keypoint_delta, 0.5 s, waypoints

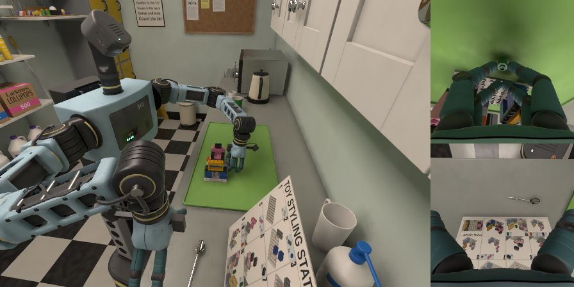R -105 414 223, 0 100 0, 12 0 99, 112, tips 19 -95 113, 19 94 113, -19 94 113, -19 -94 113. L 79 606 717, -17 98 -3, 17 0 -98, 14, tips 19 15 131, 19 -15 131, -19 -8 132, -19 6 132. Base. Camera 636, 0 55 83, 100 0 0

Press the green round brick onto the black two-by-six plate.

R500500500i500500500m500500500r500500500 L500479500497499514502499486t499480491i500530485m500527483r500474482 B500500500
